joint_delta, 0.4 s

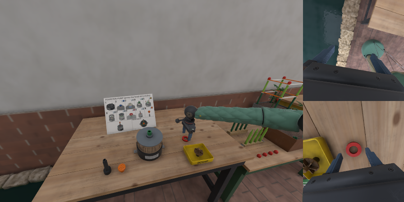R joints 89 67 -105 110 -95 75 -45, 694 -414 42, -1 1 -100, 100 -1 -1, 70. L joints 114 106 -88 133 103 -113 30, 387 577 343, 0 0 -100, 0 -100 0, 110. Torso joints 626. Base. Camera 147 -19 637, 88 -19 -44, -21 -98 0

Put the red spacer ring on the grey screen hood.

R497500499499496497500500 B500500500
